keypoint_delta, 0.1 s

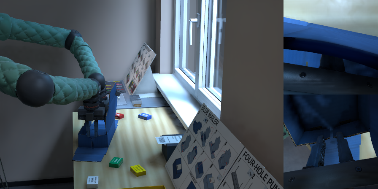R -218 731 1767, 0 100 0, 100 0 -9, 22. L -163 749 1935, 24 97 -10, -11 -7 -99, 0. Base. Camera 798, 0 30 95, 100 0 0

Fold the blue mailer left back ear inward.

R498510500508501499499500500 L471488524491501493492503502 B500500499
